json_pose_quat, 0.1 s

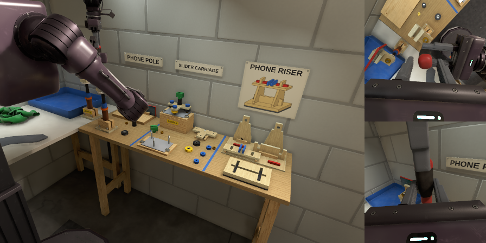R 543 137 440, 80 60 -7, 60 -80 0, 32. L 546 139 496, 0 0 -100, -80 -60 0, 48. Base. Camera -313 -772 649, 81 38 -44, 44 -90 5
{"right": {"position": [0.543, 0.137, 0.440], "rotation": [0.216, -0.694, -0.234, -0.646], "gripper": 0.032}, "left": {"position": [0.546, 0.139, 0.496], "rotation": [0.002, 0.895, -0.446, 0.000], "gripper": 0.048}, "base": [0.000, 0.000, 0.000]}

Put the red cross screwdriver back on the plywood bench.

{"right": {"position": [0.537, 0.133, 0.440], "rotation": [0.217, -0.694, -0.234, -0.646], "gripper": 0.000}, "left": {"position": [0.545, 0.138, 0.513], "rotation": [0.002, 0.895, -0.446, -0.001]}}
